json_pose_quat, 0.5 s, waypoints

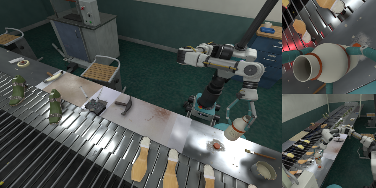R 690 31 1000, 54 19 -82, -77 -27 -57, 68, tips 0 -38 198, 36 22 199, -34 21 199. Base. Camera 1243 -320 1631, -63 -26 -73, -40 92 2
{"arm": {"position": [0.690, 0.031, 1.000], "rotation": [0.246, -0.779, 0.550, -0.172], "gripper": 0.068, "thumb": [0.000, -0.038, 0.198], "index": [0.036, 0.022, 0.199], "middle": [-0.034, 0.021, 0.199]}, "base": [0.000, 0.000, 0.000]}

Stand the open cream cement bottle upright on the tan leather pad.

{"arm": {"position": [0.686, -0.105, 1.031], "rotation": [0.226, -0.717, 0.629, -0.198], "gripper": 0.053, "thumb": [0.000, -0.014, 0.193], "index": [-0.001, 0.002, 0.188], "middle": [0.004, 0.000, 0.187]}}
